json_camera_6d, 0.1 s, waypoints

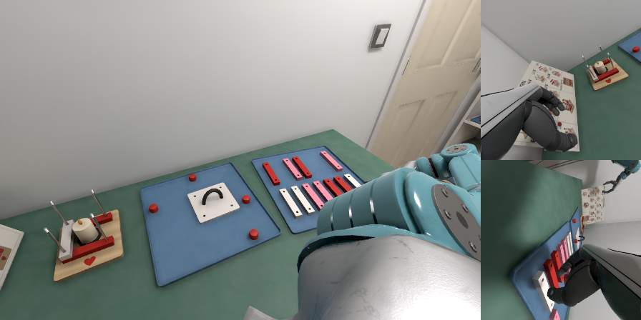R 410 85 724, -19 25 95, -95 18 -24, 15, tips 16 25 124, 15 68 126, 7 43 74. L -385 228 254, 0 80 60, 77 39 -51, 50, tips 15 -14 124, 21 -79 125, 4 -79 125. Base. Head -59 37. Camera 560, 0 -80 -60
{"right": {"position": [0.410, 0.085, 0.724], "rotation": [0.234, 0.950, -0.207, -0.954, 0.183, -0.238], "gripper": 0.015, "thumb": [0.016, 0.025, 0.124], "index": [0.015, 0.068, 0.126], "middle": [0.007, 0.043, 0.074]}, "left": {"position": [-0.385, 0.228, 0.254], "rotation": [0.644, -0.459, 0.612, 0.765, 0.387, -0.515], "gripper": 0.050, "thumb": [0.015, -0.014, 0.124], "index": [0.021, -0.079, 0.125], "middle": [0.004, -0.079, 0.125]}, "base": [0.000, 0.000, 0.000], "head": [-1.028, 0.649]}

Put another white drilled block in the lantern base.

{"right": {"position": [0.413, 0.110, 0.741], "rotation": [0.234, 0.950, -0.208, -0.954, 0.183, -0.238], "gripper": 0.015, "thumb": [0.016, 0.026, 0.124], "index": [0.015, 0.067, 0.126], "middle": [0.007, 0.043, 0.073]}, "left": {"position": [-0.386, 0.227, 0.255], "rotation": [0.638, -0.466, 0.613, 0.770, 0.384, -0.510], "gripper": 0.050, "thumb": [0.015, -0.014, 0.124], "index": [0.021, -0.080, 0.125], "middle": [0.004, -0.079, 0.125]}, "base": [0.000, 0.000, 0.001], "head": [-1.025, 0.649]}
